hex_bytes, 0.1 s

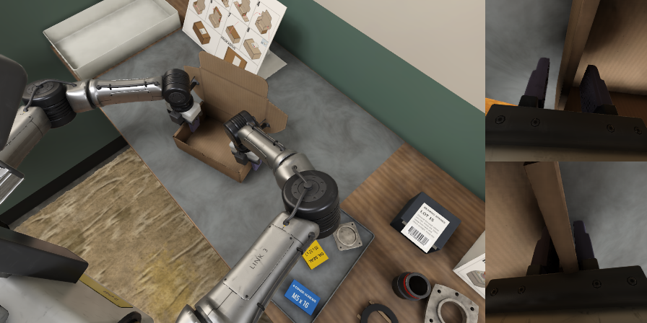R 15 854 416, 20 97 -12, 83 -23 -51, 21. L -193 816 542, 0 100 0, 85 0 -52, 40. Base. Camera 878, -2 90 44, 100 2 0

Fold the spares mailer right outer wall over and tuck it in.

8008097AF840805800923800800800800800800930800800800
